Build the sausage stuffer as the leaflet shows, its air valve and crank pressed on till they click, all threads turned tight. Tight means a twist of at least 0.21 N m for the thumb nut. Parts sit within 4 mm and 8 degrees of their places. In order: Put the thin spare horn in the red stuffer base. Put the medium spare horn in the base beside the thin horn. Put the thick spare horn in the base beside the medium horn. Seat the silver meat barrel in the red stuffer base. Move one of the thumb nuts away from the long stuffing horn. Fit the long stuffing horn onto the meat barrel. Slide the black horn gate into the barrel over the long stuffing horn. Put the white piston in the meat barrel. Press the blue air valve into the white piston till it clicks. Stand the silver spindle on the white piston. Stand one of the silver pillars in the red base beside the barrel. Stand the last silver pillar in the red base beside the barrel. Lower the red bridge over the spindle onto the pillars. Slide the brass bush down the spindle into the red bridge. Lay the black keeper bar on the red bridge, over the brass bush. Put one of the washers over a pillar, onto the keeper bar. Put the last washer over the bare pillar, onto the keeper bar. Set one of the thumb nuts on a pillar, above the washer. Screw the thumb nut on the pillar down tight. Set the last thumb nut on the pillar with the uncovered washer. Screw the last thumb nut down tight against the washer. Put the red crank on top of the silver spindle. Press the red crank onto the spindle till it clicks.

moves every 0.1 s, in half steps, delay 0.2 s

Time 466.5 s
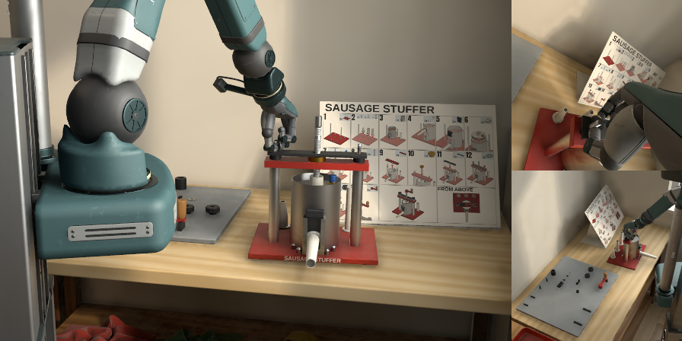C515 R511586610498600503559499581000t517535606i519556607m507544568e466468534

R503500497i500499500
Rm500500501
R503500499i500499500
hold
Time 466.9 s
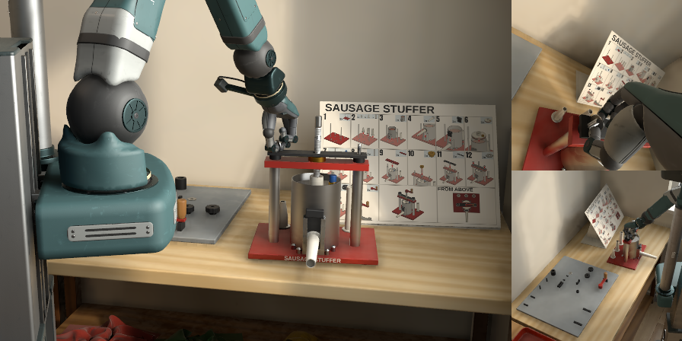C515 R512586609498600503559499580000t518536606i519555607m507544569e466468533

Rt500501500
Ri500499500
hold
hold
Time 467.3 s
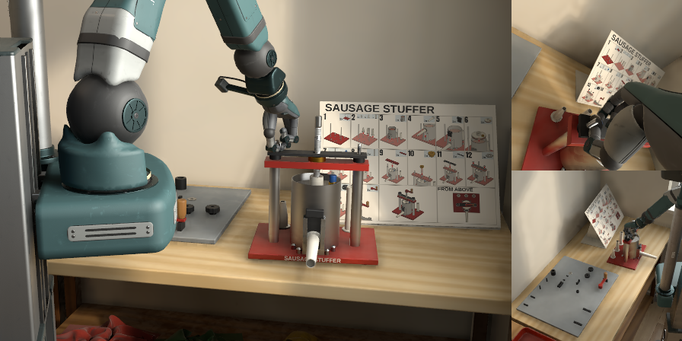C515 R512586609498600503559499580000t518536606i519555607m507543569e466468533

R503500499500502500500
R503500497
R503500497
R503500497i500499500
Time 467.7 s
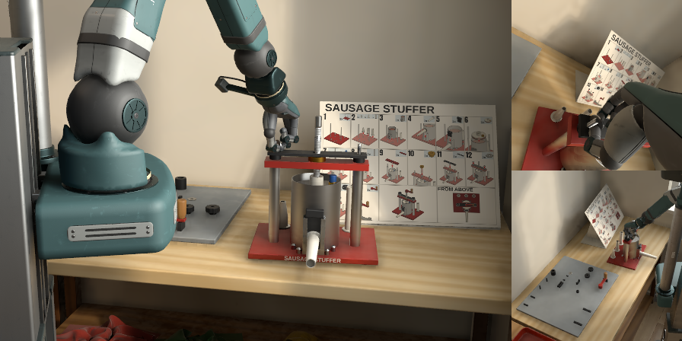C515 R512586609498600503560499580000t518536606i519554607m507543569e466468533

hold
R503500499500502500500t500501500
R503500497
R503500497
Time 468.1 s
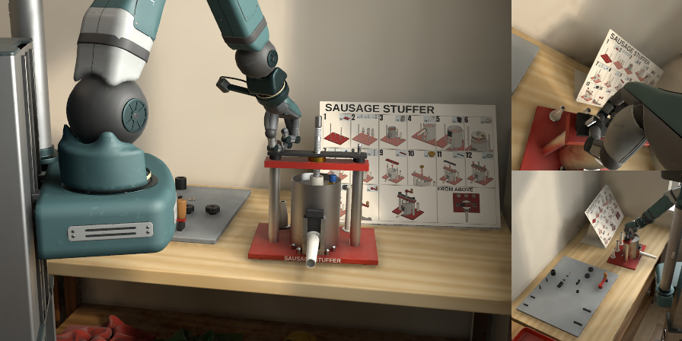C515 R513586609498600503560499580000t518536606i519554607m507543569e466468533

R503500497
R503500497i500499500
R505500497500502500500
R505500497t500501500
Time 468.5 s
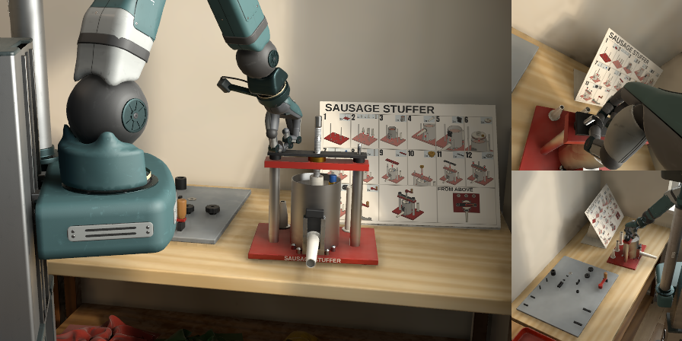C515 R514586608498600503561499579000t518537606i519554607m507543569e466468533

hold
hold
hold
R500488500t500501499i500498499
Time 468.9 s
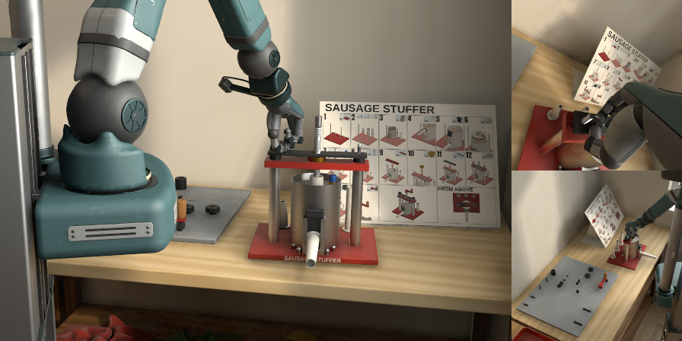C515 R514586608498600503561499579000t518537606i519553608m507543569e466468533

R500478500t500502499
R500470500m500500499
R498470499m500500498
R499462504
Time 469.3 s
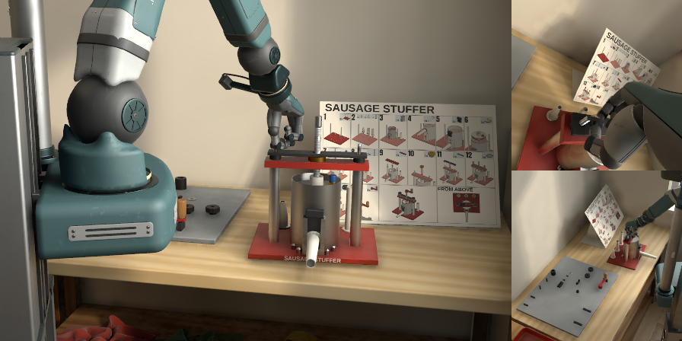C515 R514583608498600503561499579000t518538605i519553607m507543569e465467532

R498460512501498498500
R493480537503492497500
R484508564506488495500
R481530582508486494500
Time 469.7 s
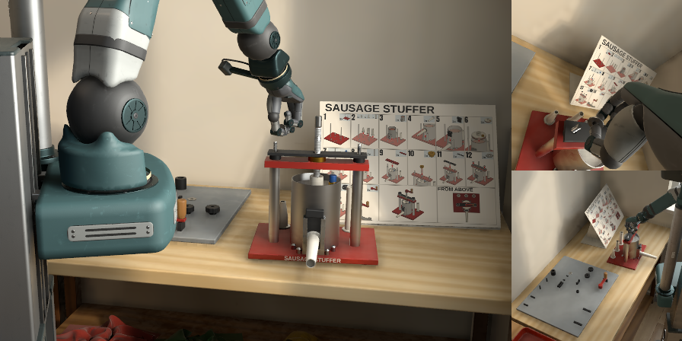C515 R514576609498600503561498579000t518538605i519552607m507543568e463466528

R476540583511486493500
R471544579511486493500
R469542580510486495500
R466542582510486495500
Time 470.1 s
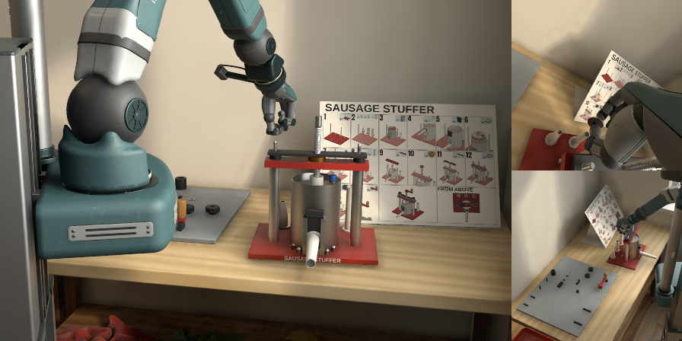C515 R511580623502600508553492584000t518538605i519552607m507543568e466470537

R463544581510486495500
R460542576510486495500
R458542575510486495500
R455542576510486495500
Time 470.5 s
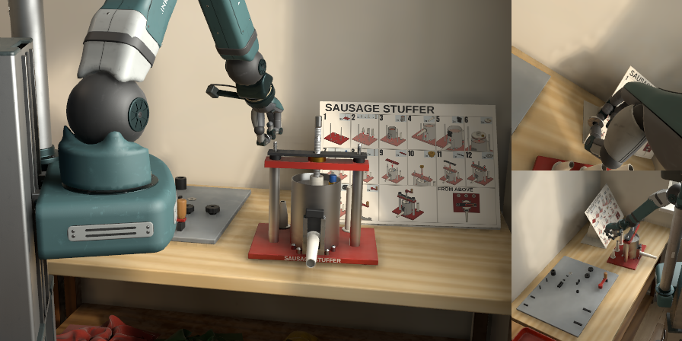C515 R505589640504599514544485588000t518538605i519552607m507543568e468477550

R454542576510486495500
R452542573510486495500
R449540570512486495500
R447542569512486495500
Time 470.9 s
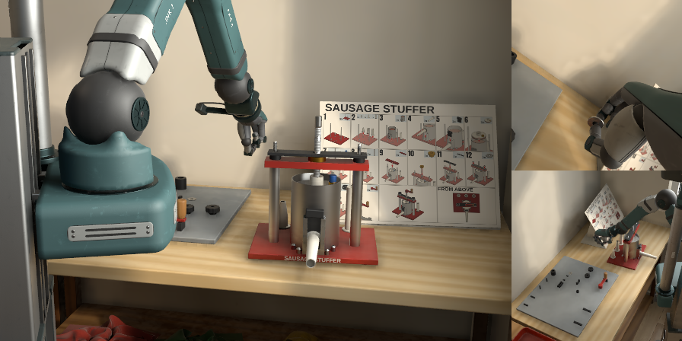C515 R497598655506598521535479591000t518538605i519552607m507543568e468486562

R446544567509488497500
R448550561509488499500
R449558555509490497500
R459570546509490499500
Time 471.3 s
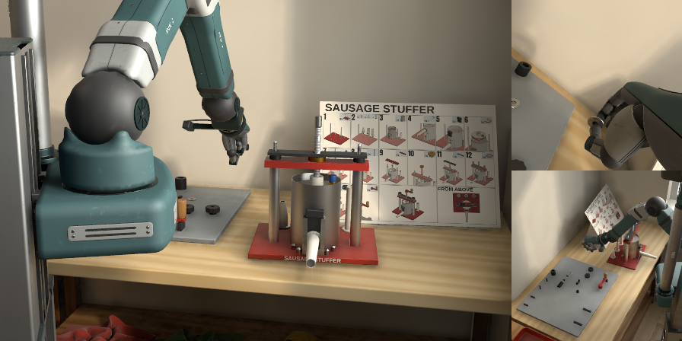C515 R487606670507596527525472593000t518538605i519552607m507543568e465496573

R466580536507492498500
R476580522
R486572510
R495554503
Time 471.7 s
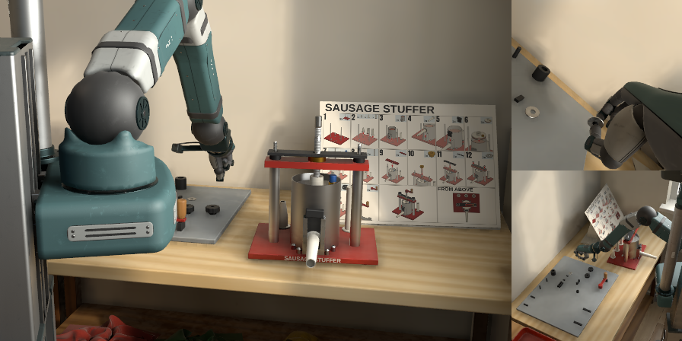C515 R479620680507594532519467592000t518538605i519552607m507543568e463510582

R498538499
R500520500
hold
hold
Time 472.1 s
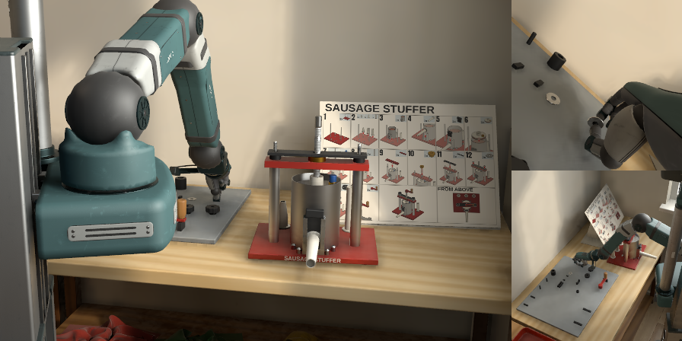C515 R477631682506594533518466592000t518538605i519552607m507543568e463520586

R501498498
hold
R500504500
R500508500
R500510500
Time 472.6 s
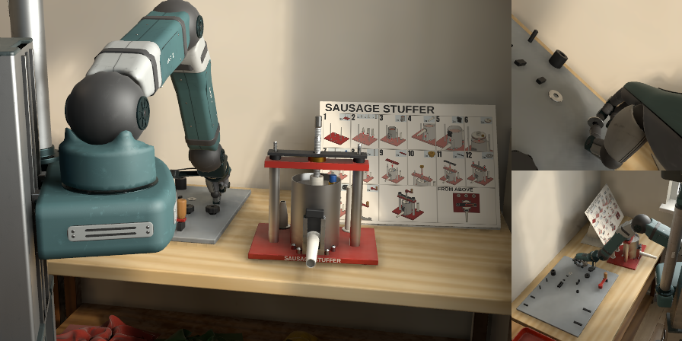C515 R477632681506594533518466592000t518538605i519552607m507543568e463521586

R500506500
R500504500t501501500
R500504500
Rt500501500i500499500
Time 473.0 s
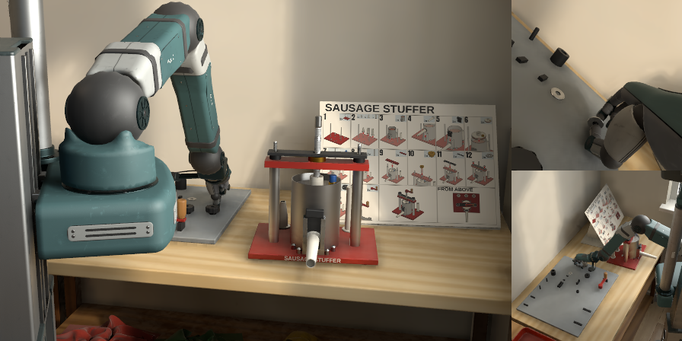C515 R477634682506594533518466592000t518538605i519552607m507543568e463522587

Rt500499500i500501500
Rt500497500i500503500
hold
hold
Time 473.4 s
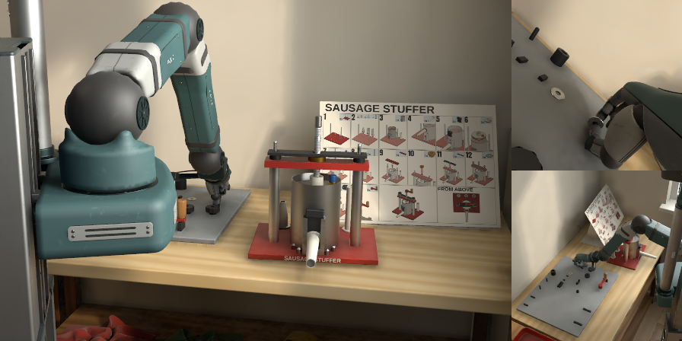C515 R477634682506594533518466592000t517538606i519553608m507543568e463522587

R499504497t500495501i499503500
R499502496t500494501
Rt500490501i499507500m500500501
R498502493t500489502m500500502
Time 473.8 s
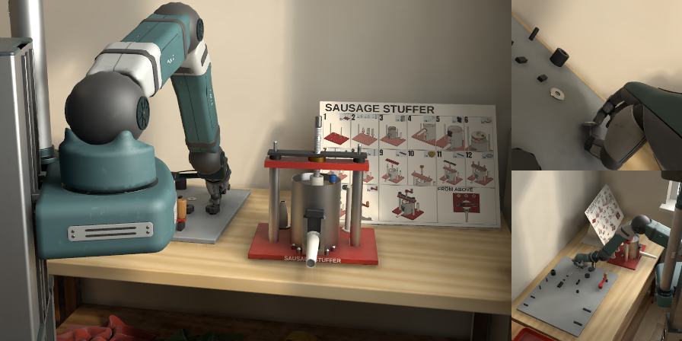C515 R477634682506594533518466592000t517537605i519556607m507543568e463522587

R499502491t500486502i499507500m500501504
R499504489t500486503m500500505
R499504489t500485502i499506500
R499504489t500487501
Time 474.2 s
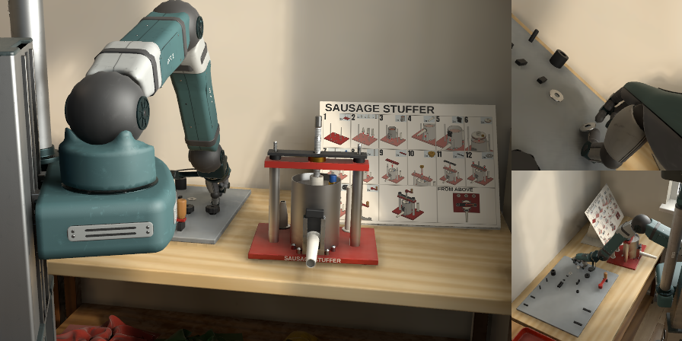C515 R477633681506594533518466592008t517530605i518563607m507544570e463521586

R497504489t499488500i499505500m499500501
R499502491t499491500
R499502491t500495499m500500501
R498500493t500498499
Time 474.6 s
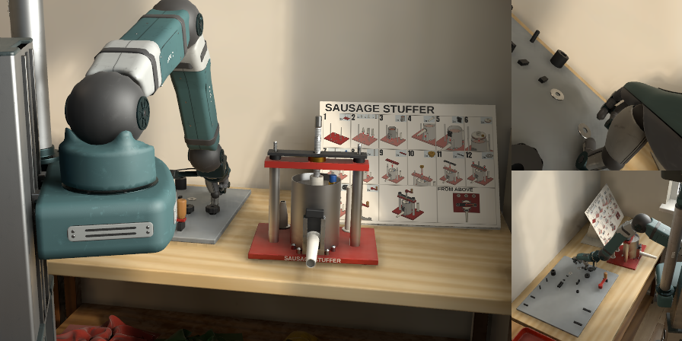C515 R477632680506594533518466592024t517517607i517569607m507543573e463520586

R498500493t501500499
Rt501501499
Rt501502498
Rt501502498
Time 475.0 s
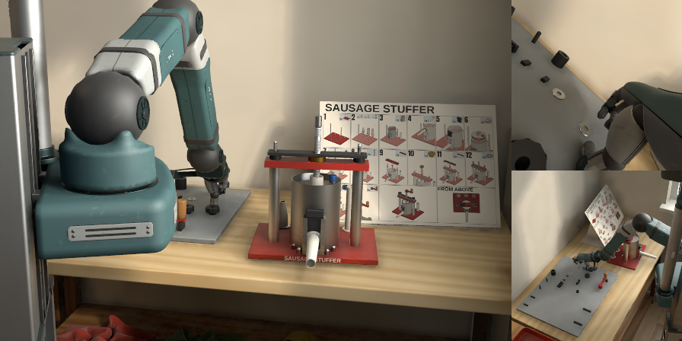C515 R476632679506594533518466592027t517515607i517571608m506543574e463519585

Rt501503498
R500498500
R500490500496500501500t501502499
R499482502487500502500
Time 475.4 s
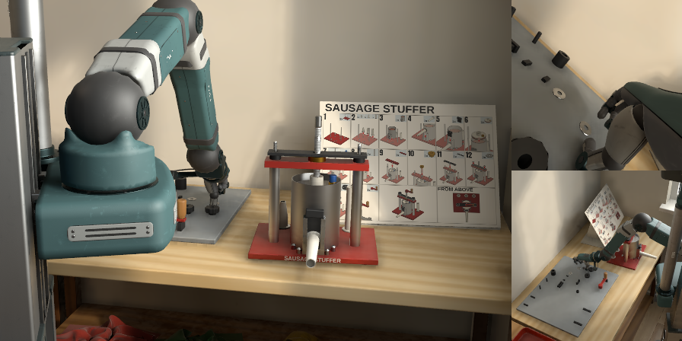C515 R476632678506594533518466592023t518518606i517571608m506543574e463519585

R499476504478500504500t500503501
R496476505469498505500t499503501
R494474505467498506500
R495476503467500506500t499501500
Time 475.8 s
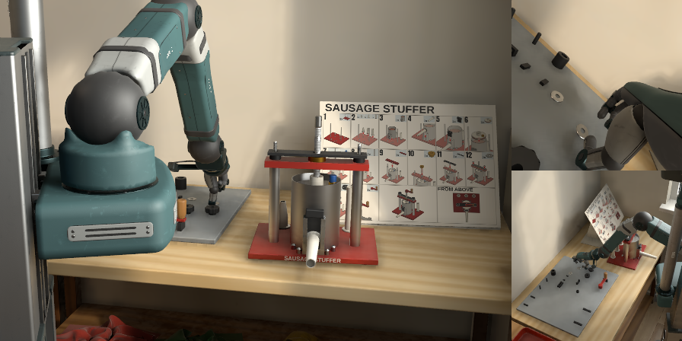C515 R476630678505597525518474595021t518521605i517571608m506543574e462516584

R497490503474500504500
R499504502482500503500
R500508500491500501500
hold
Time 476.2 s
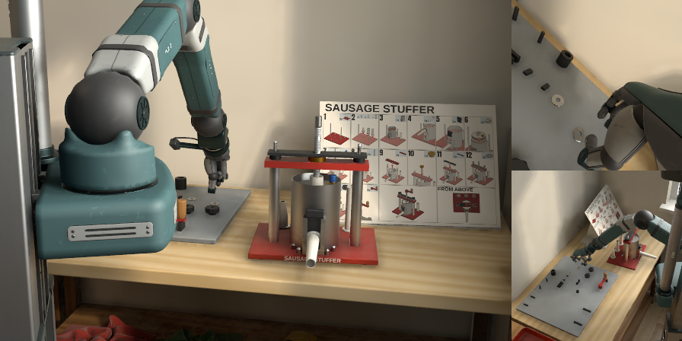C515 R475626678501600504518496598019t517523606i517571608m506543574e462514584

hold
hold
hold
hold
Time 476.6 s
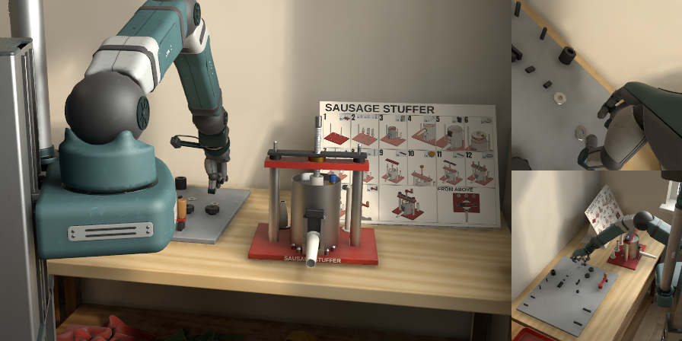C515 R475627678500600500518500598019t517523606i517571608m506543574e462515584

R497522501
R496542501
R497548501
R500538500
R500522500
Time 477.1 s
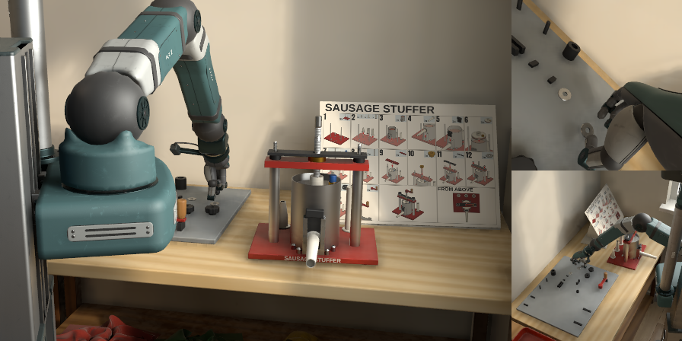C515 R475632679500600500518500598019t517523606i517571608m506543574e462519585

hold
hold
Rt500505500i500496501
hold
R499504497
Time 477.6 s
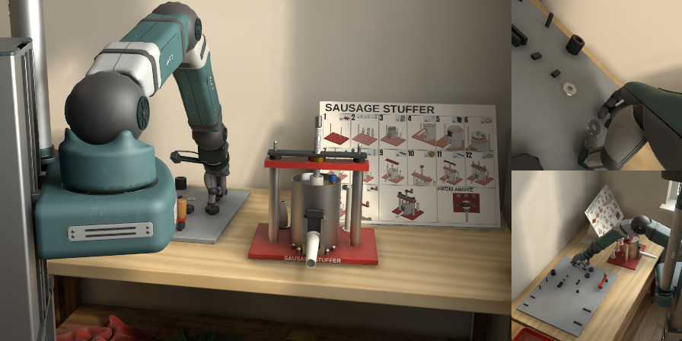C515 R475635679500600500518500598019t517523606i517570607m506543574e462522587

Ri501495500
Rt501501500
Rt501501500i501495500
Rt500502501i500496501
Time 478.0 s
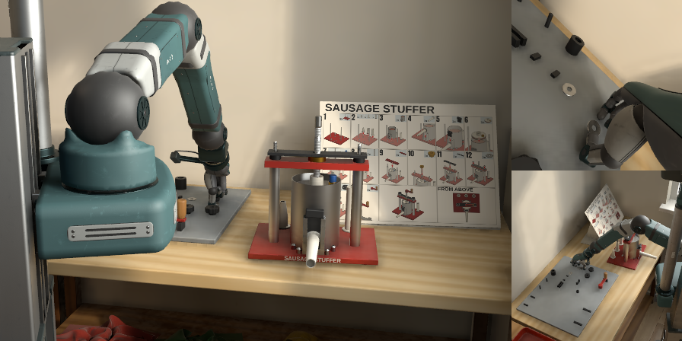C515 R475635679500600501518499598012t517528606i517567607m506543574e462522587

Rt500503501i500496501
Ri500496501
Rt500500499i500499499
Rt501502498i501497498m500500497
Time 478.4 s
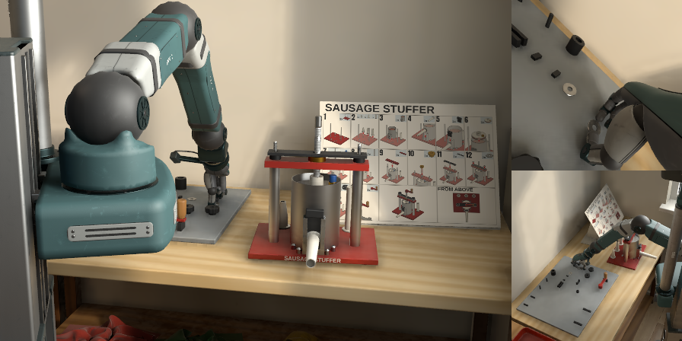C515 R475635679500600501518500598009t517529606i518563607m507543574e462522587

Rt501503498
Ri501496499m500500497
Rm500500497
hold
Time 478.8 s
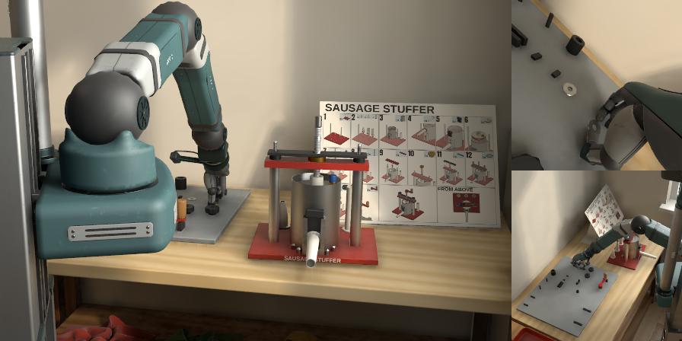C515 R475635679500600500518500598009t517529606i518563607m507543573e462522587

Rm500500497
hold
R501502498m500500497
R501494498
R501486498
R500478500m500501498
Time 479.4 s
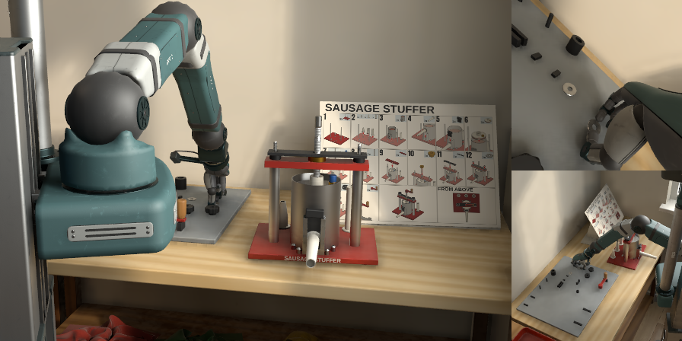C515 R475635679500600500518500598009t518530606i518563608m507543568e462522587

R500474500
R501464496
R507452492
R523436474500504500500
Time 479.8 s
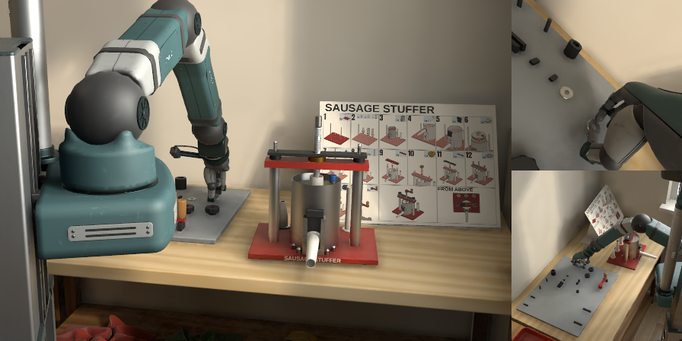C515 R475632679500600500518500598009t518530607i518563608m507544565e462519586

R541428454500508500500
R554428439500510500500
R557432430498512499500
R557436423497512501500
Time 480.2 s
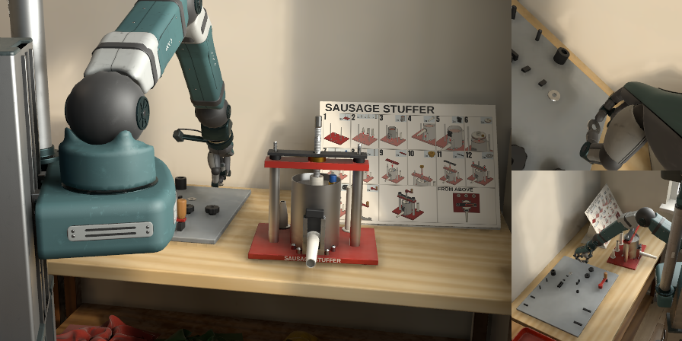C515 R477622675500600500520500598009t518530607i518563608m507545565e463508581

R555436423497514501500
R554436420498514499500
R554436420498514499500
R551434417498514499500
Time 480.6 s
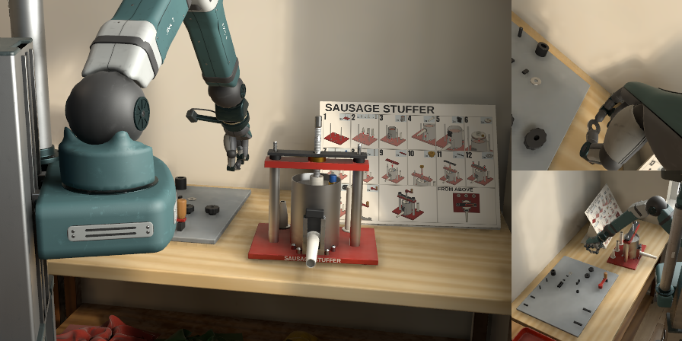C515 R490607659500600500529500596009t518530607i518563608m507545565e467493569

R547434416498514499500
R543434415498514499500
R541432414498514499500
R537432413498514499500
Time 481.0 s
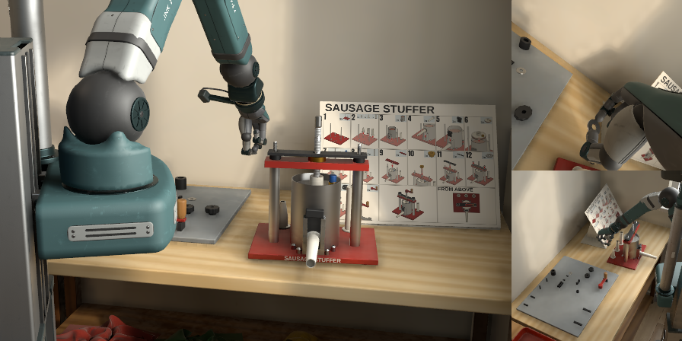C515 R499593643500600501538500592009t518530607i518563608m507545565e467480555

R535432413498514499500
R532432411498514499500t498502499
R529440413498514499500
R522476429497512501500
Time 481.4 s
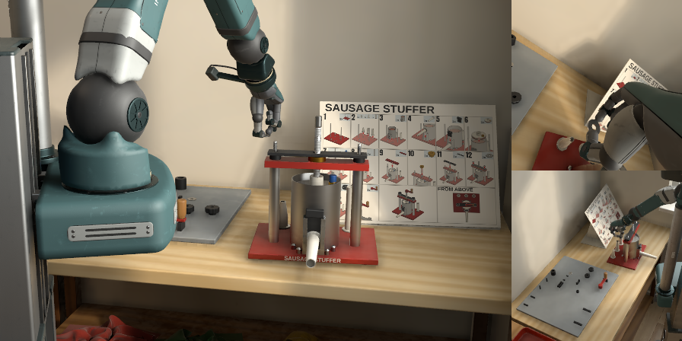C515 R506580626500600501547499588009t518530607i518563608m507545565e465470539

R515516452497508501500
R510534476
R507528492i500496498
R503514497t500501499i500497498m500500502
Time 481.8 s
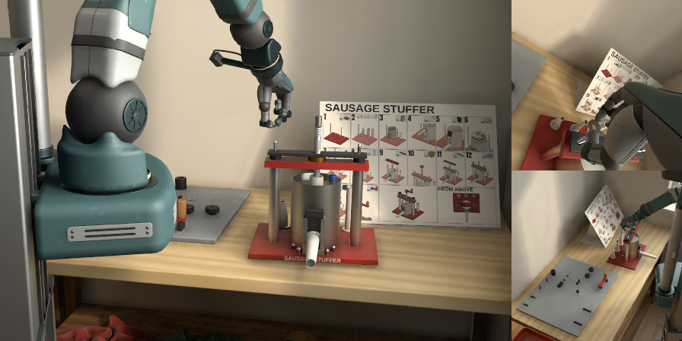C515 R510574612500600500554500584009t517530607i518563608m507545565e461465528

hold
Rm500499502
Rm500499502
R500500500
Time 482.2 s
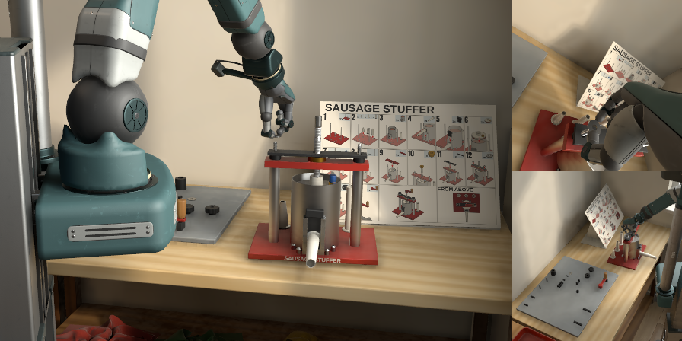C515 R510578610500600500554500584009t517530607i518563608m507544566e462466529

R501508498
R503516499
R503514499
R500506500502502501500
hold
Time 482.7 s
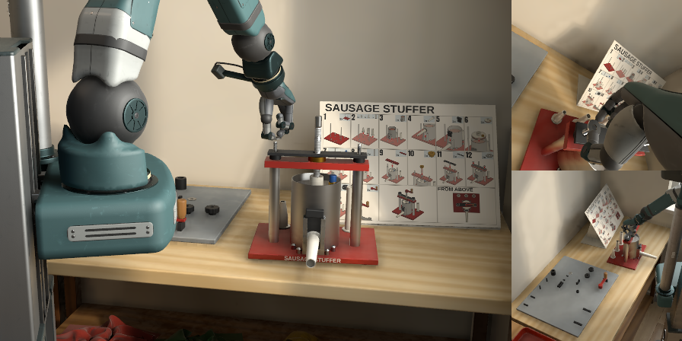C515 R511579610500600499554500584009t517530607i518563608m507543568e463466530

R500500500500500500500
hold
R500502500
R501504498
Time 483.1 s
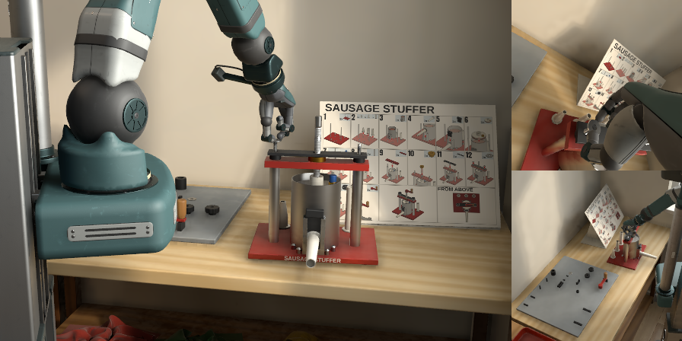C515 R511580610500600500555500584009t517530607i518563608m507543568e463467531

R499506497
R501508498
hold
hold
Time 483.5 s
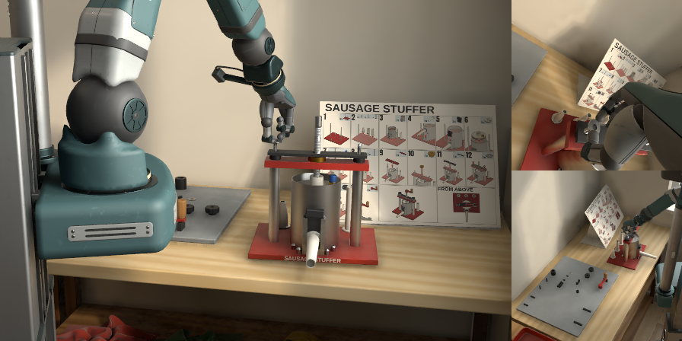C515 R511581610500600500555500584008t517530607i518563607m507543568e464467531

hold
R500508500
R500516500
R500520500
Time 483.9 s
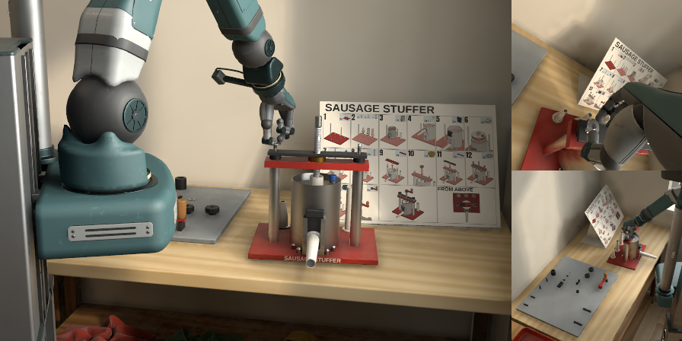C515 R511582610500600500555500584008t517530607i518563607m507543568e464467531

R500518500
R500512500
hold
Rt499502499
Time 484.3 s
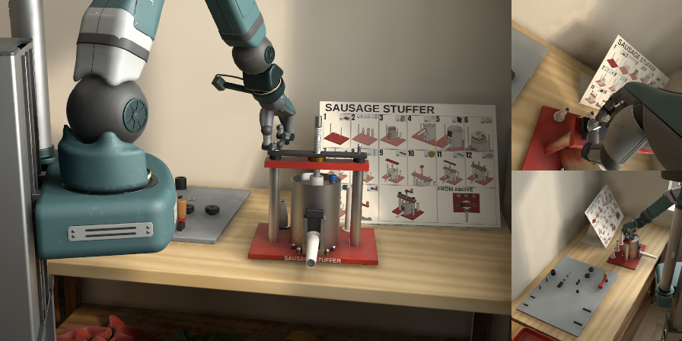C515 R511585610500600500555500584008t517530607i518563607m507543568e465468534

R500502500i501497500
Rt500501499
Ri500499500
Rt500499500i499501499
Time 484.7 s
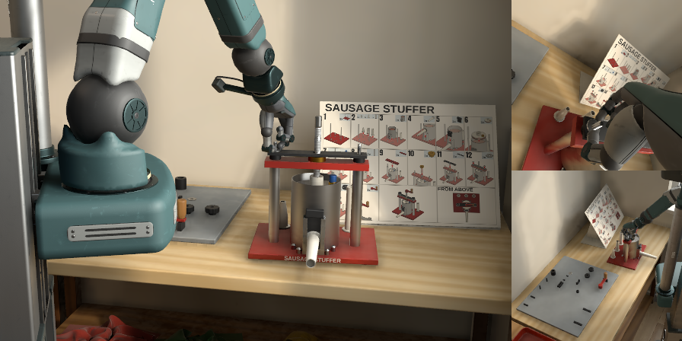C515 R511585610500600500555500584008t517530606i518563607m507543568e465468534

Rt500496501i499503499
Rt499494501i499506500
Rt499489502i499509501m500500503
Rt499489502m500500505
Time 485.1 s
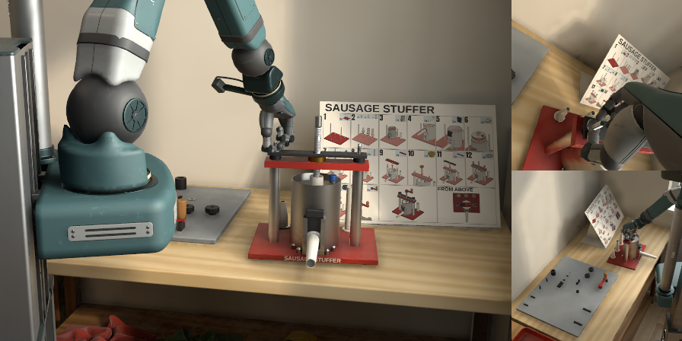C515 R511586610500600500555500584008t517530606i518563607m507543568e466468534

Rt500491500
Rt500495499m500500503
Rt501500499m500500502
Rt500503499
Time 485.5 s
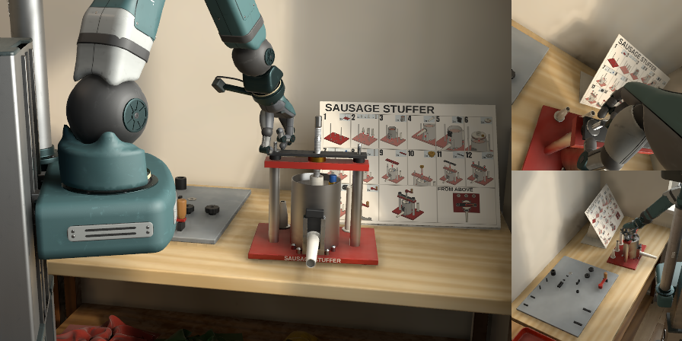C515 R511586610500600500555500584024t516518608i517572608m507543572e466468534

Rt500504500
hold
hold
R499474502
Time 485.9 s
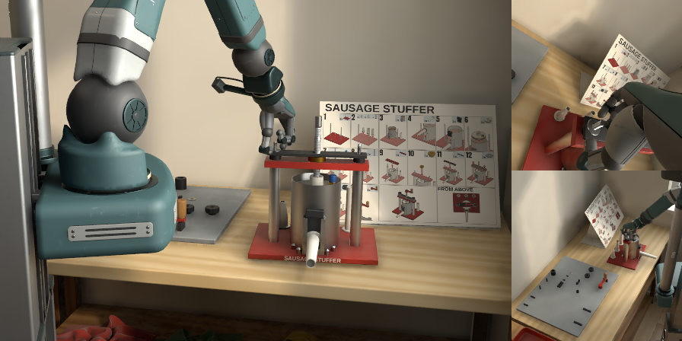C515 R511586610500600500555500584023t516520606i517572608m507543574e466468534

R497454510500498500500t500503500i500498500
R488466540500492500500t500502499i500496499
R478496571500488500500t500507498i501492497m500500497
R473526594500484500500t500502499i500498499m499500500
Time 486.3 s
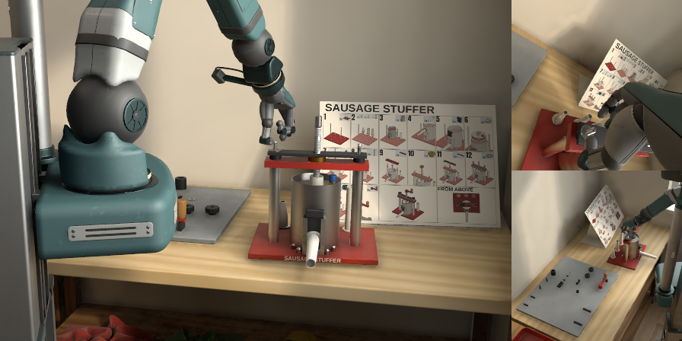C515 R510580612500600500554500584021t516522607i517571608m507543574e464467532

R465542598500484500500t501500501i500502501m500500501
R458548596502484501500
R452550594502484501500t500498501
R448550593502484501500
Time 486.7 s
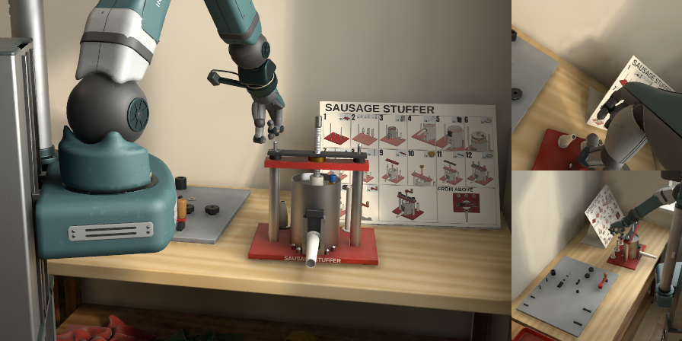C515 R505585630500600499544501590017t517524606i517569607m506543574e466472542

R446550592502484501500
R443548589503484499500
R440546586503484499500
R434546584502484501500
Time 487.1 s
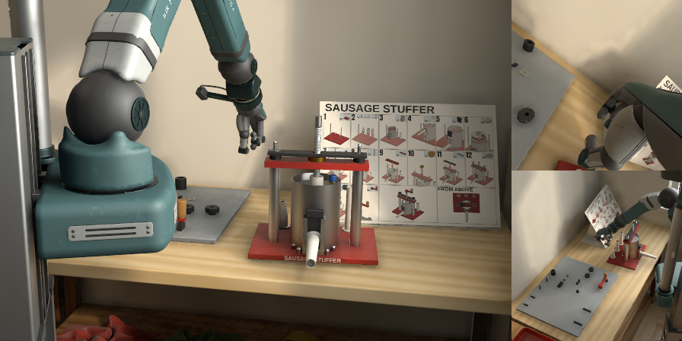C515 R495595649500600499534501594018t517523607i517570608m507543574e467482558

R432546584502486501500
R429546581502486501500
R426546578502486501500
R423546574502486501500
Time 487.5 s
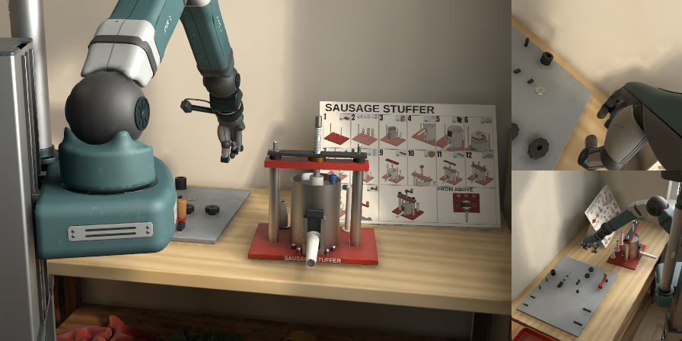C515 R483605666500600499524501597019t517523607i517570608m507543574e464493570

R423546574502486501500
R425554567503486499500
R432560556503488499500
R453562536502492501500
